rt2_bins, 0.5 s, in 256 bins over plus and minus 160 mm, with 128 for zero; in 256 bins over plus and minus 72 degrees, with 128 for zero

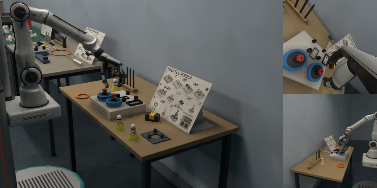R 501 -163 190, -12 -35 -93, 99 -13 -8, 59, tips 21 27 176, 34 105 178, 9 109 178, -14 57 94, -30 56 85. Base. Camera -409 -1990 875, 49 80 -35, 86 -52 0

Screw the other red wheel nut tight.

0 127 126 138 138 127 145 172 128 131 128 128 125 128 128 124 128 128 128 128 128 128 128 128 128 128
